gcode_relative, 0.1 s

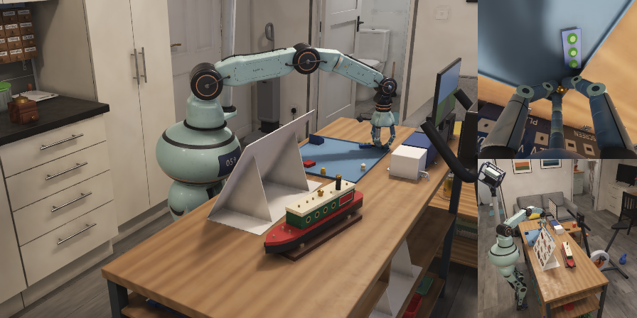R 524 455 22, 1 1 -100, 5 100 2, 12, tips 0 -7 146, 15 8 146, -16 8 146. Base. Camera 1090 -1441 719, -52 77 -37, 84 55 -2

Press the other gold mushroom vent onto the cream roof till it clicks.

G91 G1 X0.0 Y0.0 Z0.0 A0.0 B0.0 C0.0 S0.0
